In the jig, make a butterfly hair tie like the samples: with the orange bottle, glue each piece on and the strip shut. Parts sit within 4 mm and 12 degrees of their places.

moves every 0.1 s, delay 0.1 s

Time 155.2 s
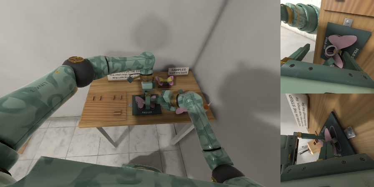C553 R518637339426557536551582475000e573616248 L508632331503588453495547588110e452562315 E507553

hold
hold
hold
hold
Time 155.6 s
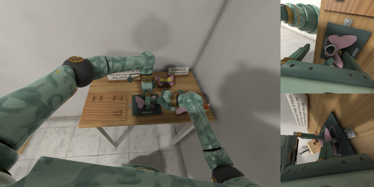C553 R518637339426557536551582475000e573616248 L508632331503588453495547588110e452561315 E507553

hold
L500500500
hold
hold
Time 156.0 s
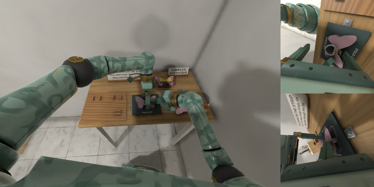C553 R518637339426557536551582475000e573616248 L508632332503588453495547588110e452562315 E507553

hold
hold
hold
hold
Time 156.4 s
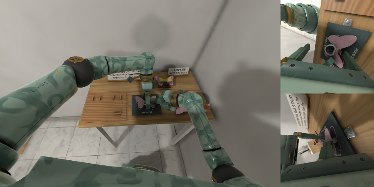C553 R518637339426557536551582475000e573616248 L508632331503588453495547588110e452562315 E507553

hold
hold
hold
hold
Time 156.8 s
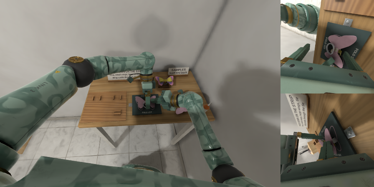C553 R518637339426557536551582475000e573616248 L508632331503588453495547588110e452562315 E507553

R500500500 L499489505
R500498500 L499480510501500500500
R503494499 L499484508507500500500
R508491497 L499494502513500501500e483484505
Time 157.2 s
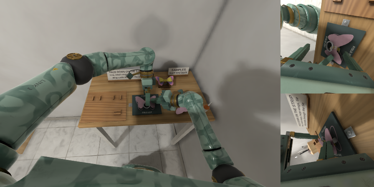C553 R518636338426557536552582475000e573616248 L508627334503589455495545589110e452559316 E507553

R517489494 L498499498517500501500
R525488491 L498500497518500501500
R529488491 L499500496518500501500
R528488491e519497492 L499500496518500501500
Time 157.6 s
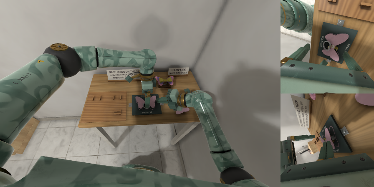C553 R526631336427557536552582475000e579615247 L507627334501598479494521598110e444553318 E507553

R521491493 L499499496518500501500
R512494495 L500498497518500501500
R506497498 L500498498518500501500
L500498499518500501500
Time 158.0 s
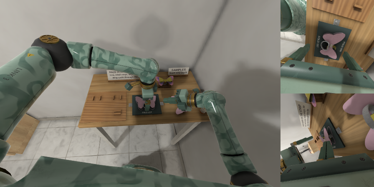C553 R534628333426557536552582475000e586614244 L508626333500600506494494600110e440548318 E507553

R500500500 L500498500518500501500
L500497500518500501500
L500496501518500501500
L500496501518500502500
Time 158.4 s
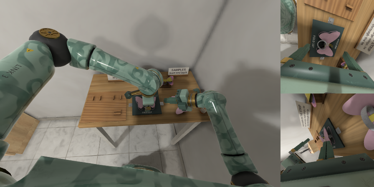C553 R534628333426557536552582475000e586614244 L508625333498594533494467594110e442544318 E507553

L500497500518500502500
L501497500518500501500
L501497500516500501500
L500499501515500501500
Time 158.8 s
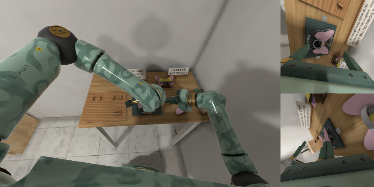C553 R534628333426557536552582475000e586614244 L508624333497582557495443582110e449542318 E507553

L501505500512500501500
L502510498508500500500
L502512498505500500500
L501511499503500500500
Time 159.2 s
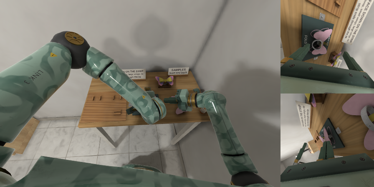C553 R534628333426557536552582475000e586614244 L509627333496572569496431572110e455544317 E507553

L501507500
L500503500
hold
hold
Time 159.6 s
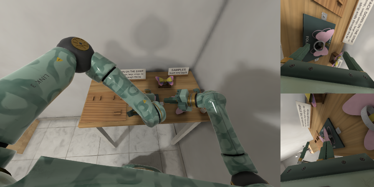C553 R534628333426557536552582475000e586614244 L509629333496571571496429571110e457548317 E507553

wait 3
L500504504
L500507508
L499507510
L499503509
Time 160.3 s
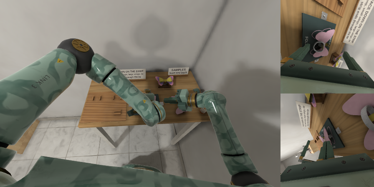C553 R534628333426557536552582475000e586614244 L509631335496571570496430571110e457549317 E507553

L499500507499500500500e499496501
L500497506497500500500
L500495505495500500500
L499494504493500500500
